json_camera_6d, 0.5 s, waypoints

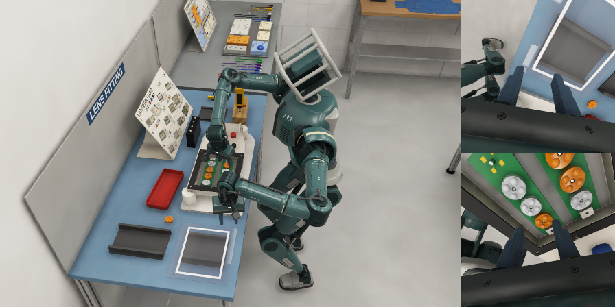R -25 33 1771, 17 53 83, -85 -34 39, 41. L -6 247 1484, 1 73 69, -100 7 -5, 41. Base. Camera 1364, -2 -73 -68
{"right": {"position": [-0.025, 0.033, 1.771], "rotation": [-0.492, 0.776, -0.395, -0.853, -0.341, 0.394], "gripper": 0.041}, "left": {"position": [-0.006, 0.247, 1.484], "rotation": [0.082, 0.685, -0.724, -0.997, 0.065, -0.051], "gripper": 0.041}, "base": [0.000, 0.000, 0.000]}

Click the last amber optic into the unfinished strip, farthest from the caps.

{"right": {"position": [-0.025, 0.033, 1.771], "rotation": [-0.492, 0.776, -0.394, -0.854, -0.341, 0.394], "gripper": 0.041}, "left": {"position": [-0.007, 0.247, 1.484], "rotation": [0.082, 0.685, -0.724, -0.997, 0.065, -0.052], "gripper": 0.041}, "base": [0.005, 0.056, -0.104]}
